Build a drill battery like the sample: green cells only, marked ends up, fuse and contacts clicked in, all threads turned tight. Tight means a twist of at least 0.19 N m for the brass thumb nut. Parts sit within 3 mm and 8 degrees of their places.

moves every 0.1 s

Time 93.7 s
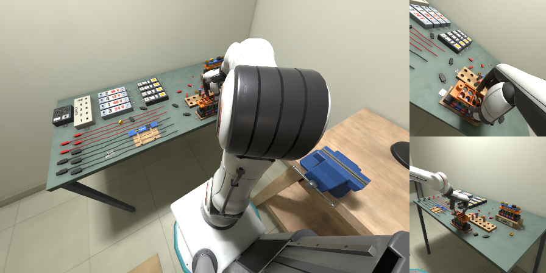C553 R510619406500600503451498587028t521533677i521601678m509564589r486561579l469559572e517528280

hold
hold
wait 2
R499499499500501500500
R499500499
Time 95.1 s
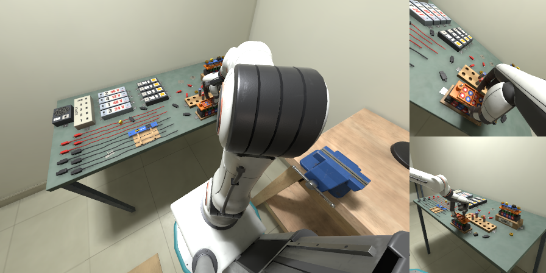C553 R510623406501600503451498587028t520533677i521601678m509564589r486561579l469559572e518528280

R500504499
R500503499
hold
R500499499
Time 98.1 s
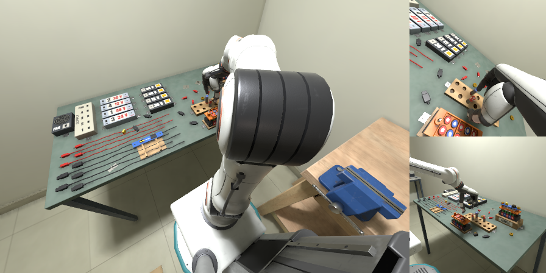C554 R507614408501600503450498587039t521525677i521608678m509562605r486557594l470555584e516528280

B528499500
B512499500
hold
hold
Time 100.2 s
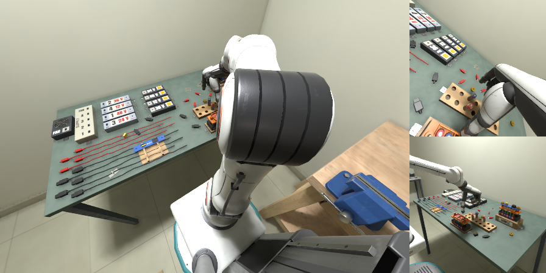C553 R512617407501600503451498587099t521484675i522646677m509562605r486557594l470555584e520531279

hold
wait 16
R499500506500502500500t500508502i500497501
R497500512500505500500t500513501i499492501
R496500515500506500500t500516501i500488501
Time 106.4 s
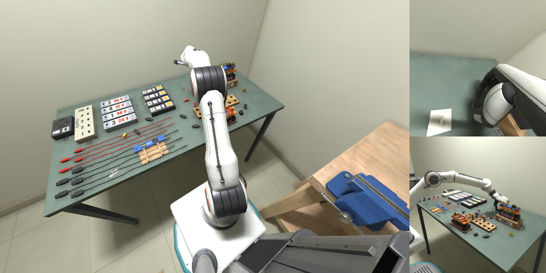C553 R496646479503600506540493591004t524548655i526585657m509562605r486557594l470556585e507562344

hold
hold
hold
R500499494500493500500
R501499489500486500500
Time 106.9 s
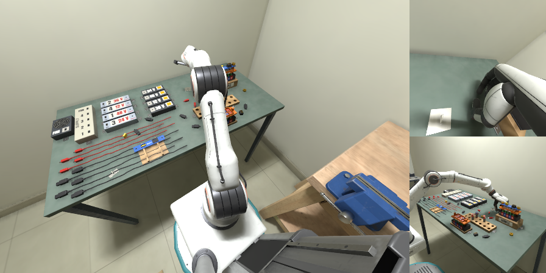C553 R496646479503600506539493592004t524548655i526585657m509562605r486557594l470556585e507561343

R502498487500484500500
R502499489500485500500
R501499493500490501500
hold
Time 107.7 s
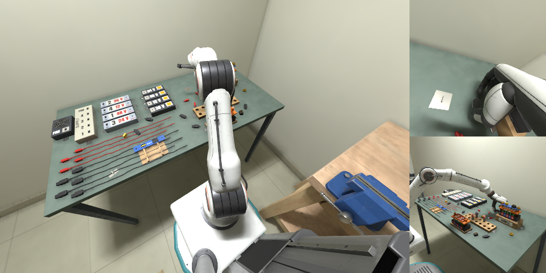C553 R496646475501600507520493598004t524548655i526585657m509562605r486557594l470556585e510556339

R488497505503518502500
R488497505504518502500
R489498504504517502500
R488497504504517502500
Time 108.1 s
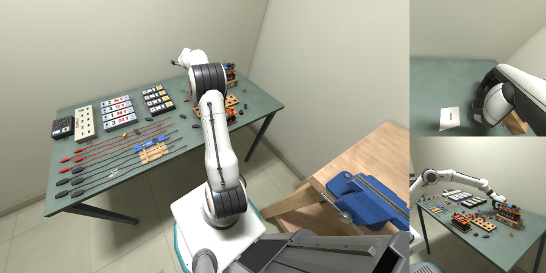C553 R491645477500599512546489588004t524548655i526585657m509562605r486557594l470556585e505559341

R488497503503518502500
R487498501503518502500
R488498500503517502500
R488497499503517502500
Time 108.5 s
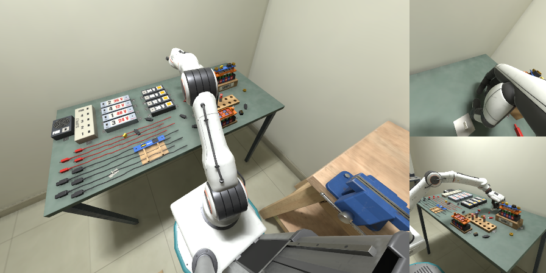C553 R486644479500599517568488573004t524548655i526585657m509562605r486557594l470556585e499565344

R487497496502517502500
R488498494502517502500
R489498492503517502500
R491498490503518502500
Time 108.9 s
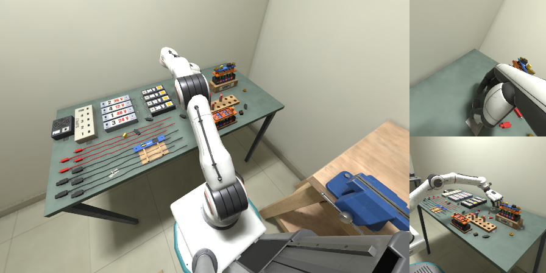C553 R481643477501598521585488552004t524548655i526585657m509562605r486557594l470556585e493571347

R492498489502518502500
R494499489502517502500
R494499488502517502500
R494499487502517502500
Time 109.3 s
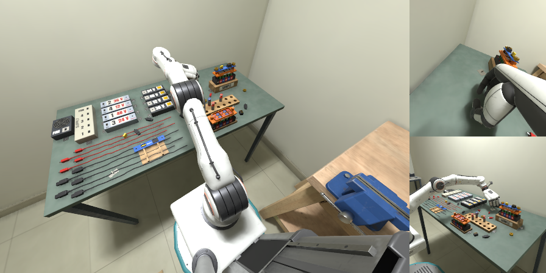C553 R478643473503597525596490527004t524548655i526585657m509562605r486557594l470556585e488578349

R494500487502517503500
R494501487502516503500
R495505487501511501500
R496508488500506500500
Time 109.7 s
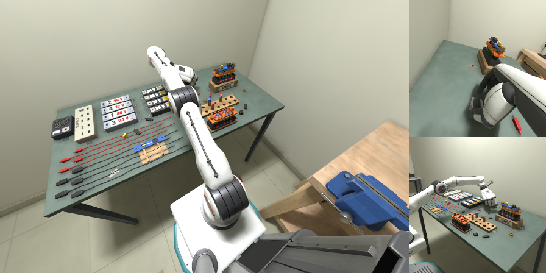C553 R475643468506596528600493505004t524548655i526585657m509562605r486557594l470556585e485584351

R498506492
hold
hold
hold
R500501498
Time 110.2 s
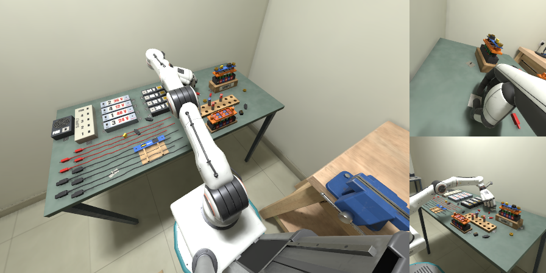C553 R474645466507596527600492503004t524548655i526585657m509562605r486557594l470556585e484584351

R499503497
R500504497
R501503499
R501503499
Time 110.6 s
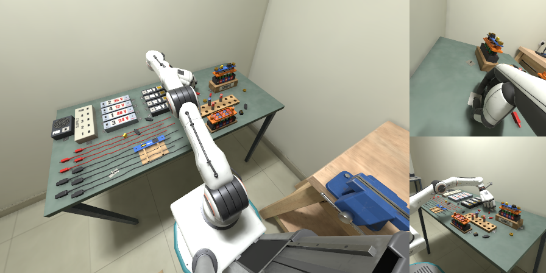C553 R474647466507596527600492503004t524548655i526585657m509562605r486557594l470556585e484584350

R500504499
R500504499
R500504499
R501504499
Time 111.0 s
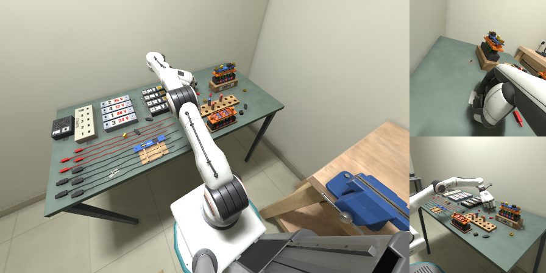C553 R474649466507596527600492503004t524548655i526585657m509562605r486557594l470556585e484584350

R501499499t500499500
hold
hold
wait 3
Rt500505500i500495500
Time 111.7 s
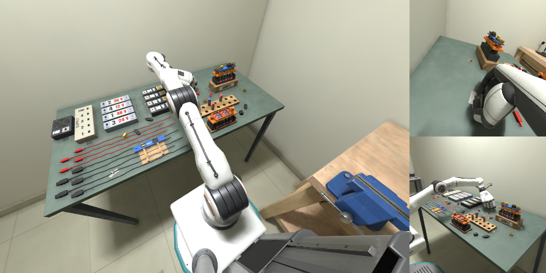C553 R474649466507596527600492503004t525548655i526585657m509562605r486557594l470556585e484584350

hold
Rt500505500i501494500
Rt500503500i501494500
Rt500503500i501494499
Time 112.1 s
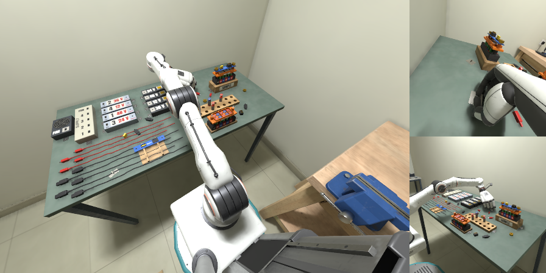C553 R474649466507596527600492503000t525553655i526578657m509562605r486557594l470556585e484584350

Rt500503500i500495499
R502492497t500499500i500499500
R503481495t500501499i500498499m500500499r500500499l500500499
R505475491500498500500t501503497i501496497m500500496r500500496l500500496
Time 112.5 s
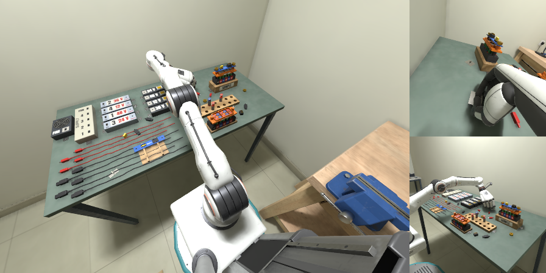C553 R475645465507596527600492503000t525554655i527576657m509562605r486557594l470556585e485581349

R508481486500494500500t501506497i501494497m500499495l501500496
R510486483500491500500m500500495r500500496l501501496
R511488481500489500500m500500495r500500496l501501496
R512490478500486500500m500500496r500500496
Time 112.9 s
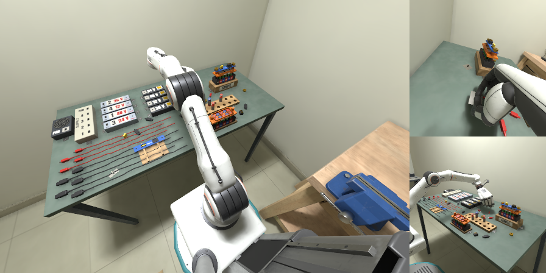C553 R478639458503596528599492515000t525555654i527574656m509562599r486557588l470557579e490564339

R514492475500484501500m500500496r500501496l500501497
R516493473500483500500m500500496r500501496l500501497
R516493472499482500500m500500496r499501496l500501497
R516493471499482500500m500500496r499501496l500501497
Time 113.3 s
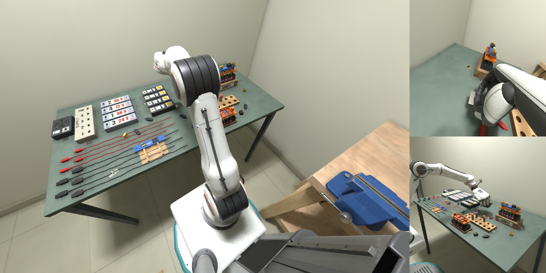C553 R483636449497596529593492537000t525555654i527574656m509562594r486558584l470558576e500546323

R516492472499482500500
R516493472499482500500m500502498r500502498l500501498
R516493472500482500500
R516493472500482500500m500502498r500502499
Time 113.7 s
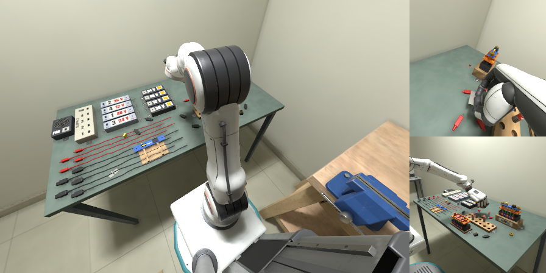C553 R490633435488596526576492564000t525555654i527574656m509563590r486560580l469559573e510536305

R516493473500482500500
R517493473499482500500
R516493473499482500500
R516493473499482501500
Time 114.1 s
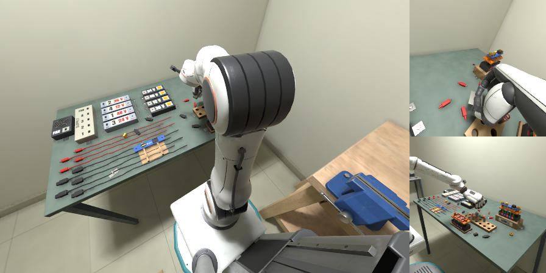C553 R496631424482596521556492583000t525555654i527574656m509564589r486560580l469559572e518532289

R515493474500483501500
R513493479500485500500
R511495483499487500500
R510496484499489500500
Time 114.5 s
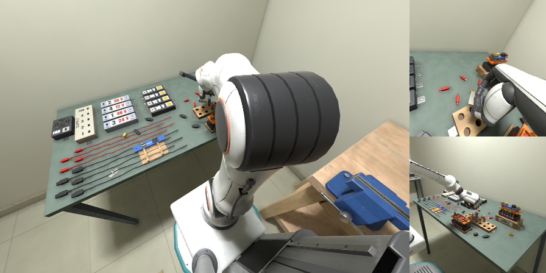C553 R501628415478596517537492593000t525555654i527574656m509564589r486560580l469559572e520531276

R509496485500490500500
R509496484499489500500
R509496484499489500500
R509496483499488500500
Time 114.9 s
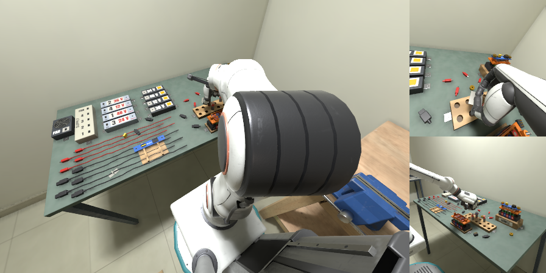C553 R506627407475596513520492598000t525555654i527574656m509564589r486560580l469559572e520531270

R509496483499488500500
R511495482500487501500
R512495479499485501500
R513495477499483500500
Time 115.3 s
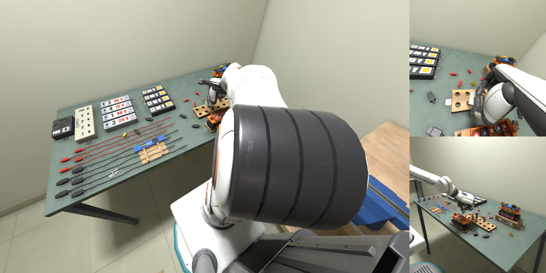C553 R510625399473596508500492600000t525555654i527574656m509564589r486560580l469559572e518532265

R513494477499482500500
R513495477499483500500
R513496476499483500500
R513499476499484501500
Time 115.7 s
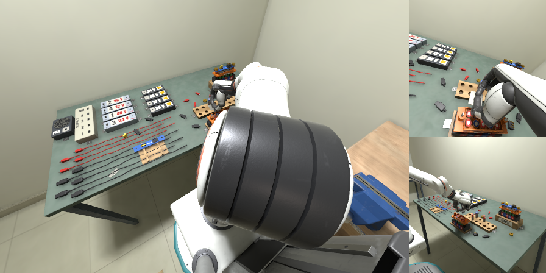C553 R515622388473596502475491596000t525555654i527574656m509564589r486560580l469559572e515532264

R513501477499485501500
R509508483498490500500
R506514489
R503512494
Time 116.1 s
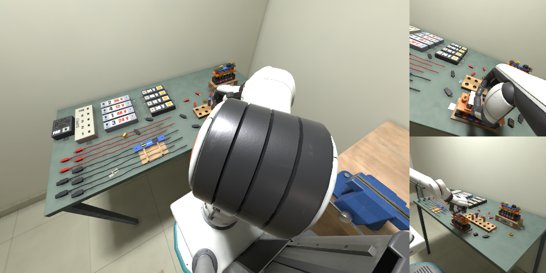C553 R519625381472596498462491592000t525555654i527574656m509564589r486560580l469559572e514532266

R501505497
hold
hold
hold
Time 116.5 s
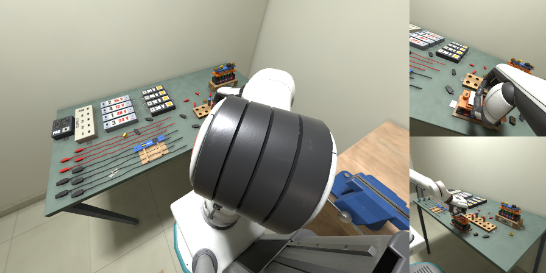C553 R520627380472596497462492592000t525555654i527574656m509564589r486560580l469559572e515532266

hold
R500500501
R500501501
hold
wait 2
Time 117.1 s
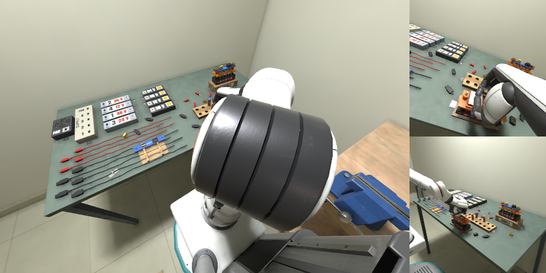C553 R520627380472596496461492592000t525555654i527574656m509564589r486560580l469559572e515532267

R500499499503499498500
R500499499505499495500
R499499499506499494500
R499500500505500494500
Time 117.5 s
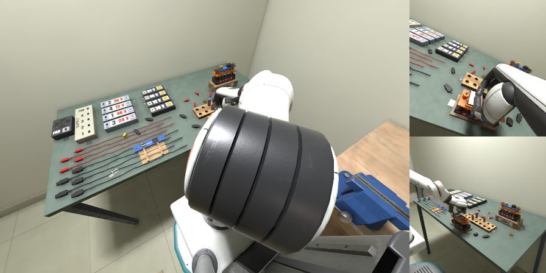C553 R520627380478598502460489591000t525555654i527574656m509564589r486560580l469559572e513533263

R499502499503500496500
R499503499
R498502499
R498502499499500500500
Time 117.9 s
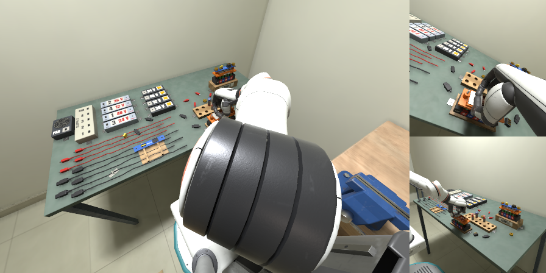C553 R519628380481598505459488591000t525555654i527574656m509564589r486560580l469559572e513533261

R499502499496500501500
R500503501492500502500
R501504502489500503500
R502504502488501503500
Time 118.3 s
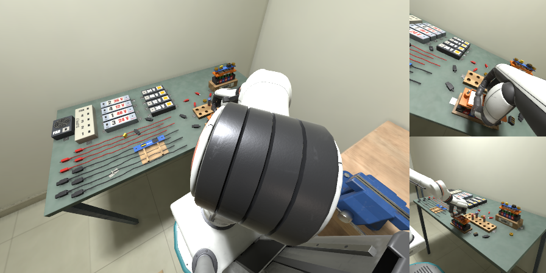C553 R519629380479598494460497591000t525555654i527574656m509564589r486560580l469559572e515532266

R502502501492501501500
R500500500497500500500
hold
R500500500
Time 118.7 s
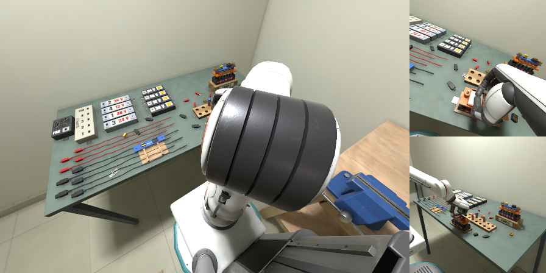C553 R519630380477597487460503592000t525555654i527574656m509564589r486560580l469559572e517532270

Rt500504499
R500499500t500501499i500499499
Rt500499500i500501500
R500498500t500499500
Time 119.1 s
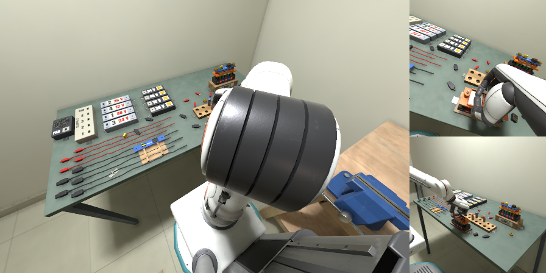C553 R519630380477597487460503592000t525554654i527575656m509564589r486560580l469559572e517532270

R500498500t500498500i500502500
R500498500t501497500i500502500
Rt500494500i499507500m500499503r500499502l500499502
R500498500i499509500m500499508r500496504l500500504
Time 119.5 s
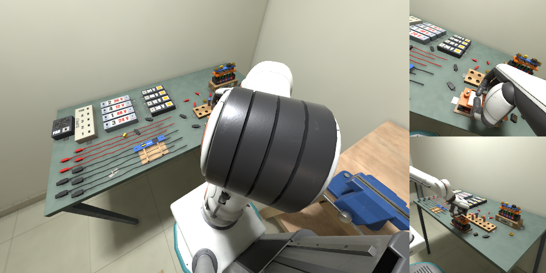C553 R519629380478597487460503592000t525552654i527577657m509564589r486560580l469559573e517532270

R500496500t500498500i499507500m500499508r500498508l501497507
R499487501m499500509r500499506l501499504
R498478505m499499508r500500504l501498506
R493479516501504497500m500498506r500500503l501498504
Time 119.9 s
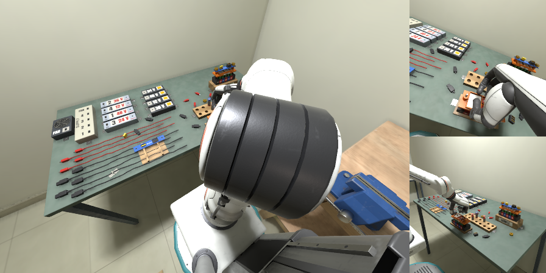C553 R519625380477597487460503592005t525548654i525586657m509563600r486557588l469557579e516532268

R487489528501508494500m500500503r500500503l501498504
R481496539501511492500m500501502r500500503l500500502
R479500547502514491500m500501502r500500503l500500502
R478502548503515490500r500500503
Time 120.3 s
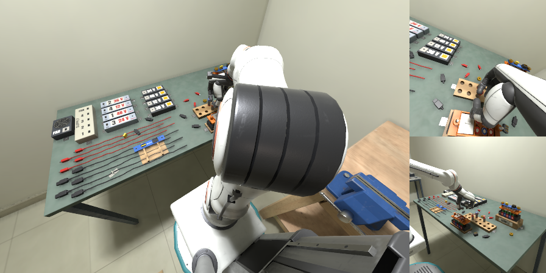C553 R513621397487599490476506597004t525548654i525586657m509562605r486557592l469555584e519531273

R478502546503514491500
R478501545504513491500
R479502544504512491500
R478502545504513491500
